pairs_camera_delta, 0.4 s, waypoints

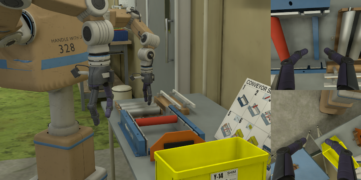R -93 74 1014, 3 97 25, 38 -24 90, 50, tips 0 -34 146, 0 33 146. L 61 55 1806, 3 97 24, -21 -23 95, 43, tips 0 30 146, 0 -29 146. Base. Camera 613, -3 -97 -24

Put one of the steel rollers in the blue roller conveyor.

R: position x=+0 y=+0 z=+0 grip=+1 thumb thumb_x=+0 thumb_y=+0 thumb_z=+0 index index_x=+0 index_y=+0 index_z=+0 | L: position x=-27 y=-5 z=+106 rotation rx=+0.3 ry=-0.1 rz=+0.1 grip=-1 thumb thumb_x=+0 thumb_y=+0 thumb_z=+0 index index_x=+0 index_y=+1 index_z=+0 | base forward=+0 left=+0 turn_left=+0.0
